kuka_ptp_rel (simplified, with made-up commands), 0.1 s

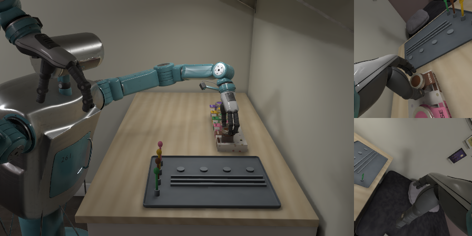R joints 170 60 -80 101 106 -114 45, 445 -314 360, 0 0 -100, 100 0 0, 96, tips 15 -12 123, 21 106 124, 4 106 125. L joints 126 55 -93 74 117 -69 -38, 671 317 82, 0 1 -100, -58 81 1, 52, tips 15 -13 124, 23 -80 125, 7 -80 125. Torso joints 59. Base. Camera 880 -840 566, -32 88 -36, 94 34 0

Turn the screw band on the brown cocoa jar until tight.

L: PTP_REL {A1 2.20, A2 1.28, A3 -2.29, A4 5.27, A5 -7.97, A6 2.33, A7 15.67}
L: GRIP(51.6)
